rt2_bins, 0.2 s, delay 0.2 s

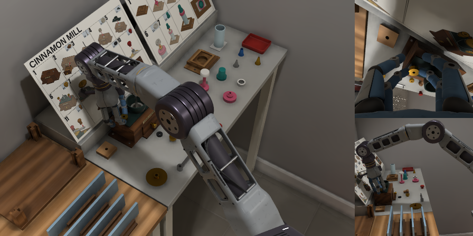R 942 -170 92, -18 -11 -98, 52 -86 0, 34, tips 18 -25 147, 18 25 147, -18 17 146, -18 -18 146. Camera 252 534 1194, 36 -55 -75, -83 -55 1

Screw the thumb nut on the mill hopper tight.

0 126 130 128 128 128 167 186 128 128 128 128 128 128 128 138 133 128 117 133
